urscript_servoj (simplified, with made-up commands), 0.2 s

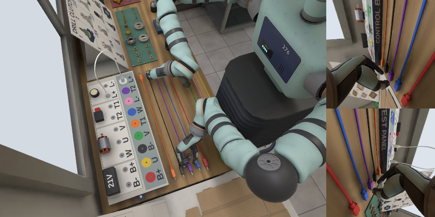R joints 89 47 -95 118 95 -144 135, 482 -204 31, 0 -71 -71, 100 0 -1, 7, tips 13 25 104, 13 53 105, 5 36 62. L joints 102 45 -109 120 93 -130 135, 477 210 32, -1 71 -71, -100 -1 0, 11, tips 13 -23 104, 12 -56 105, 5 -36 62. Torso joints 181. Base. Camera 589 328 746, -11 -44 -89, -95 30 -3
right: servoj([1.5553, 0.8132, -1.6497, 2.0667, 1.6552, -2.5217, 2.3571])
right: rq_move(234)
right: set_thumb([0.013, 0.025, 0.104])
right: set_index([0.013, 0.053, 0.105])
right: set_middle([0.005, 0.036, 0.062])
left: servoj([1.7724, 0.7905, -1.8996, 2.0871, 1.6246, -2.2627, 2.3573])
left: rq_move(220)
left: set_thumb([0.013, -0.023, 0.104])
left: set_index([0.012, -0.056, 0.105])
left: set_middle([0.005, -0.036, 0.062])
set_torso([0.181])
set_base([0.000, 0.000, 0.0000])

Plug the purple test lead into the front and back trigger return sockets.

right: servoj([1.5230, 0.7975, -1.6545, 2.0436, 1.6083, -2.5039, 2.3451])
right: rq_move(235)
right: set_thumb([0.013, 0.026, 0.104])
right: set_index([0.013, 0.052, 0.105])
left: servoj([1.7413, 0.7699, -1.9101, 2.0642, 1.5912, -2.2527, 2.3635])
left: set_middle([0.005, -0.037, 0.062])
set_base([0.000, 0.000, -0.0005])
